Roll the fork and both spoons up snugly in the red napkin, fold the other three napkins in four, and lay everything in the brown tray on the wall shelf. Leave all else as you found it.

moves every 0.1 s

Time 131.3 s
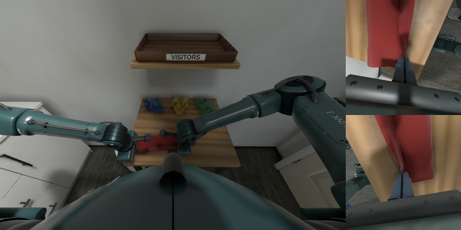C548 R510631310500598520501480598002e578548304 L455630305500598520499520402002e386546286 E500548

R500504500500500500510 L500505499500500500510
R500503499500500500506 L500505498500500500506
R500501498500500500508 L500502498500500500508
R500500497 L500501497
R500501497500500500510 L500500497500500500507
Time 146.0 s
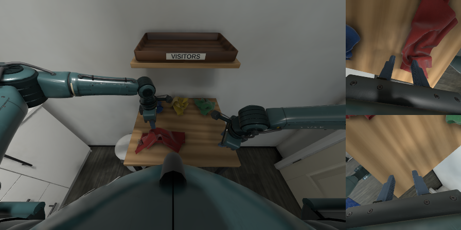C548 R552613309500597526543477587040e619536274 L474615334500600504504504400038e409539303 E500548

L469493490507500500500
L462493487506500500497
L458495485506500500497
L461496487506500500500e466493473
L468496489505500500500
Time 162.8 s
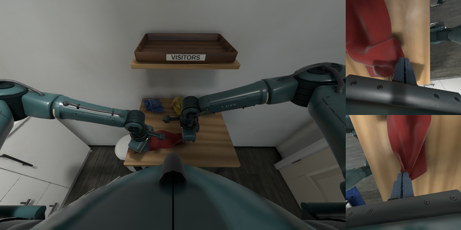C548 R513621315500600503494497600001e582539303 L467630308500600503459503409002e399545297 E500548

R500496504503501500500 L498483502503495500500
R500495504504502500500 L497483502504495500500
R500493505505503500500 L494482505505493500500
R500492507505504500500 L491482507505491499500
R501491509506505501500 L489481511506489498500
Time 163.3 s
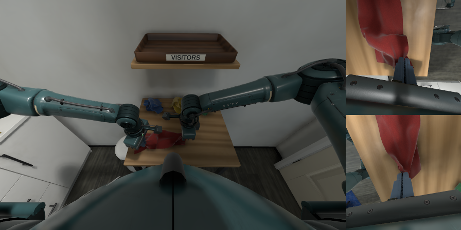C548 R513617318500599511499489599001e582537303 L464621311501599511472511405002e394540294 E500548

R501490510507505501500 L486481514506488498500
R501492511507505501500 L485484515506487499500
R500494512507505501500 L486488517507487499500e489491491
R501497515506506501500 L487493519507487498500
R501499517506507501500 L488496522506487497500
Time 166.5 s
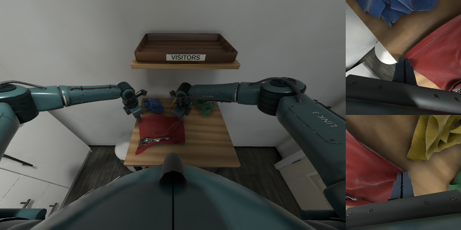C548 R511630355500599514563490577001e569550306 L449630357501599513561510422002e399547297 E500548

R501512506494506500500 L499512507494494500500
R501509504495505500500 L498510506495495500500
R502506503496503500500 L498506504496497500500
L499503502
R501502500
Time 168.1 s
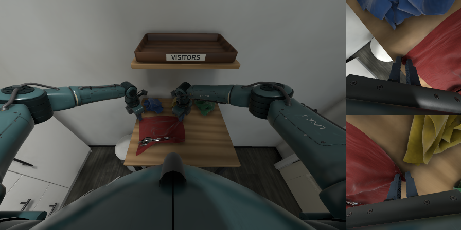C548 R512633357500600507568495573011e565553306 L449633359500600507566505425013e405551300 E500548

R499500500
R499500500500500500506 L500500500500500500506
hold
hold
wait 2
R500492498501498500500 L501493499502503500500
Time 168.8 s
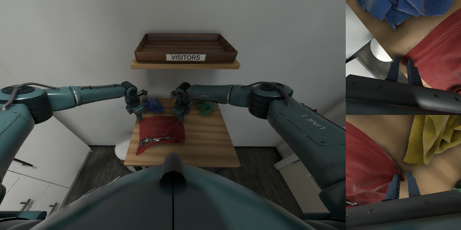C548 R511633357500600507568495574017e564553306 L449633359500600507565505425019e405551300 E500548

R500485497503495499504 L501485497504506500500
R500482496505493499500 L500481495505508501500
R500485494505492499505 L500484493504509501500
R500490492502491499500 L500488491502511501500
R500496490500490499500 L501492487500512501500
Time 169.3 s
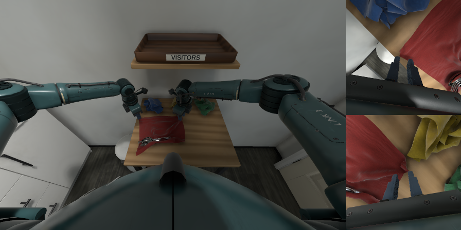C548 R511625353500599513556489582023e570548306 L449625355500599513552511415019e399546297 E500548

R500499487499490499500 L501494482499513501500e491493495
R500499484498489499500 L501495476498514501500e490491494
R500499481498488499500 L502495471498515502500
R500499479498488499503 L502496469498516502500
R500500478498489499500 L503497467498516501500
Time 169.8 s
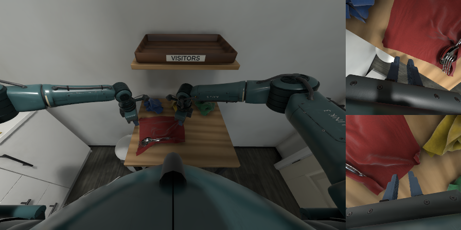C548 R511625344500599511538490592026e574547305 L450623341500599510527510404019e393543293 E500548

R500500478498489499503 L503497465498516501500
R500500478498488499500 L504497465498516502500
R500499480498488499500 L504498466498515502500
R500500482498490499500 L503499469498514501500
R500500484498490499500 L503500472498513501500e494497495
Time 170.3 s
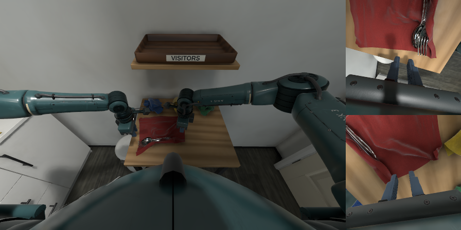C548 R511625333500600507519493598026e577546305 L452622324500600507500507400019e388542289 E500548

R500501486498490499500 L504502474498513501500e496497497
R501502488498491499500 L505504475497512501500e497500498
R500504489497491499500 L505507475497511500500e499501499
R500506490497491499500 L504511475497511500500
R500507490497491500500 L505513477497511500500
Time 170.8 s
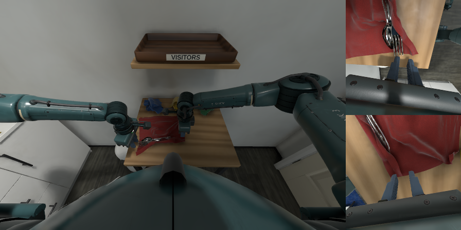C548 R511627327500600503501497600026e578546304 L454625311500600503478503402019e387541288 E500548

R501507491497492500500 L505514479497510500500
R501506493498494500500 L504511483498508500500
R500505495499495500500 L503508487499506500500
R500502497499497500500 L502505493
hold
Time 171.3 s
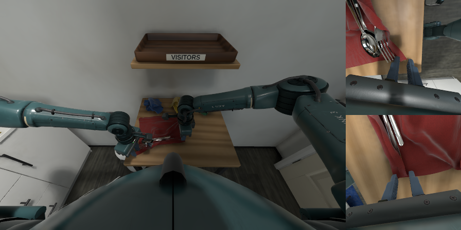C548 R512629324500600500492500600026e578547304 L456629304500600500468500405019e387544288 E500548

L500500500
hold
hold
hold
hold
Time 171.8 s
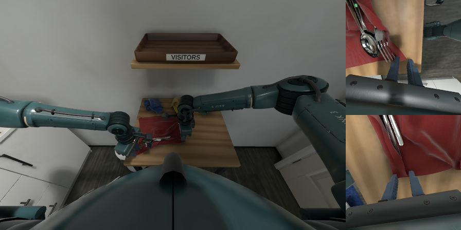C548 R512629324500600500492500600026e578547304 L455629304500600500468500405019e387544288 E500548

R499503500 L499503499
R498506500 L499507498
R499507500 L498509497
R499506500 L499508498
R499506500 L499507499
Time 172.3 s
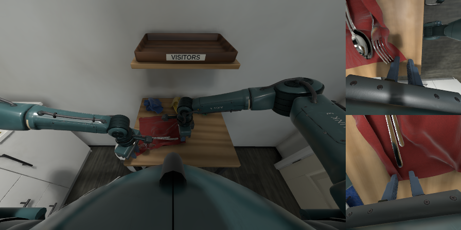C548 R511631325500600500492500600026e577549304 L455633303501600500468500405019e387546288 E500548

R499505499 L500506500
R500504500 L500505500
L500504500
R501501500
hold
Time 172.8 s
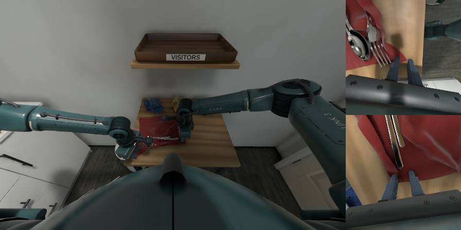C548 R511633325500600500492500600026e577550304 L455634303501600500468501405018e388547288 E500548

R500501500500500500495 L499501500499500501497
hold
R500500500 L500501500
L500501499500500500500
hold
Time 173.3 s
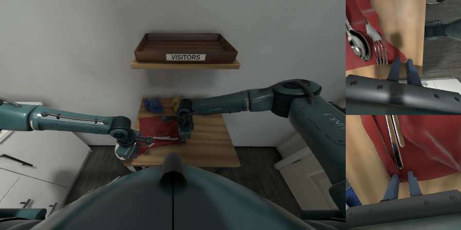C548 R511633324500600500492500600021e577550304 L455634303500600500468500405016e388547289 E500548

hold
L500501500500500500497
L500501500500500500492
L500501499499500500492
L499501499499500500508
hold
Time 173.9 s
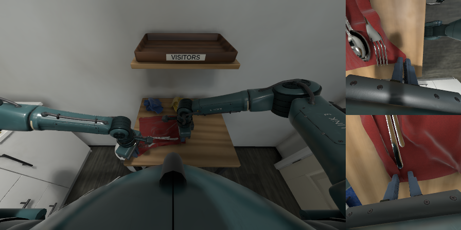C548 R511633325500600500492500600021e577550304 L455634303500600500468500405010e388547288 E500548

hold
L500501500
hold
R500500499500500500495 L500501500500500500495
hold
R500500499 L500501501500500500496
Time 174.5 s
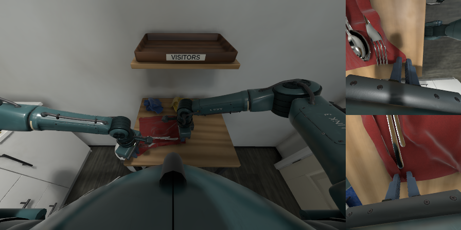C548 R511633324500600500492500600016e577550304 L455634303500600500468500405007e388547288 E500548

R500500499500500500495 L500501501500500500497
hold
R500500499500500500497 L500501500500500500497
hold
R500500500500500500497 L500501500
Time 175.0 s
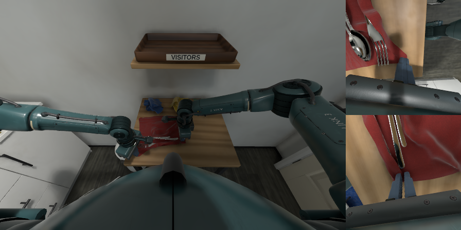C548 R511633324500600500492500600004e577550304 L455634304500600500468500405000e388547288 E500548

hold
hold
hold
R500501500500500500497
hold
hold
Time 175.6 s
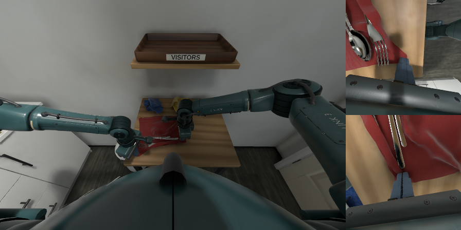C548 R511633324500600500492500600001e577550304 L455634304500600500468500405000e388547289 E500548

R500500500500500500504 L499497500
L499494500
L499492500
L499492500
L499495501
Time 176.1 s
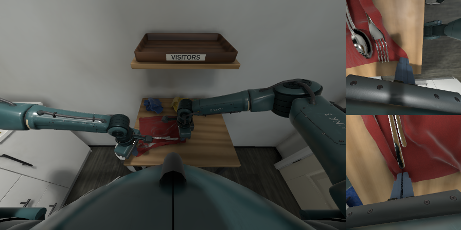C548 R511633324500600500492500600001e577550304 L454631303500600500468500405000e387546288 E500548

hold
L500500500
hold
L500500500500500500510
L501500500500502500509
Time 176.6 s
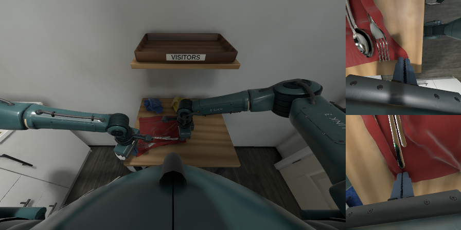C548 R511633324500600500492500600001e577550304 L454631304500600500467500405007e387546288 E500548

L502500500500503500512
L503500501500504500500
L503500501500505500510
L503501500500505500500
L503501500
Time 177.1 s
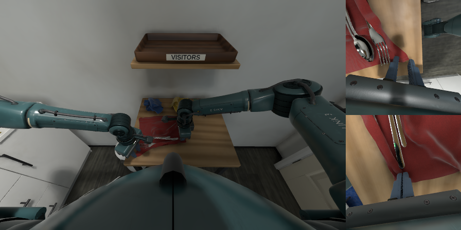C548 R511633324500600500492500600001e577550304 L456631304500600500460500408022e388545289 E500548

L502502500500501500500
L500503500
L500506500
L500507500
L500506500
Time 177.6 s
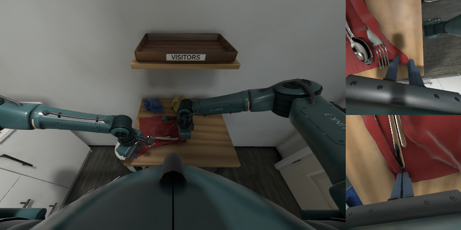C548 R511633324500600500492500600001e577550304 L456634304500600500460500408022e389547289 E500548

L500505500
hold
hold
hold
L500501500499500500495
L500501501
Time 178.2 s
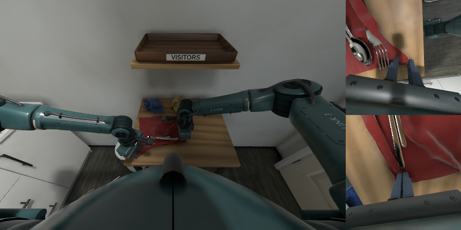C548 R511633324500600500492500600001e577550304 L456634304500600500460500408017e389547289 E500548

hold
L500501501500500500495
L501501501
L501501501500500500496
L500501502e503496503
